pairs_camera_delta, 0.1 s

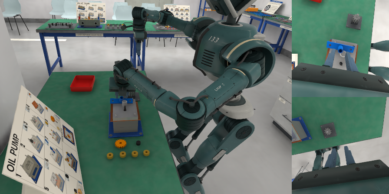R -44 -262 1147, -4 85 52, -14 -52 84, 26. L -112 -8 920, -14 46 87, 99 2 15, 32. Base. Camera 638, 4 -85 -52

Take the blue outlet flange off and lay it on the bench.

R: position x=+0 y=+0 z=+0 | L: position x=+0 y=+3 z=+5 rotation rx=-0.1 ry=+0.0 rz=+0.0 | base forward=+0 left=+0 turn_left=+0.0
